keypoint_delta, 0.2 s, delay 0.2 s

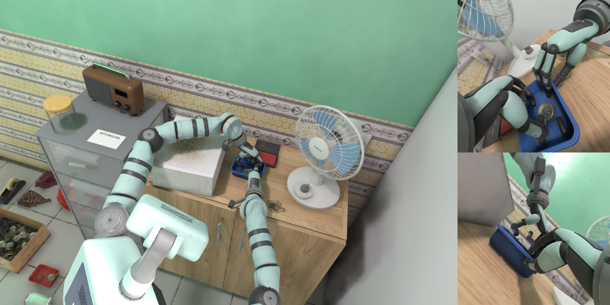R 167 912 790, 9 70 71, 9 -72 69, 6, tips 13 31 104, 18 49 105, 4 50 105. L 154 910 841, -2 99 -12, -99 -1 11, 29, tips 13 -10 91, 13 -68 91, 5 -37 62. Camera 953, 6 70 71, 100 -8 0

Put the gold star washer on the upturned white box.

R499498498501497504500504498t500502500i500499500m500500500 L500500501496500500505500499t500499499i500500500m499500500
